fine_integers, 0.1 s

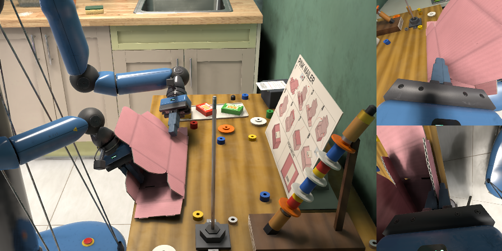R 355 -66 16, 52 1 -85, -85 -2 -52, 7. L 441 109 82, -1 -87 -49, -94 17 -29, 0. Base. Camera 600 -1089 753, -8 88 -48, 100 8 -2
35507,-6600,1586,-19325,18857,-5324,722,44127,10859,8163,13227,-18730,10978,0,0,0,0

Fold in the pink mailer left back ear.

35477,-6650,1767,-18443,18220,-6403,0,43540,10857,7416,13619,-19042,10665,0,11,16,2
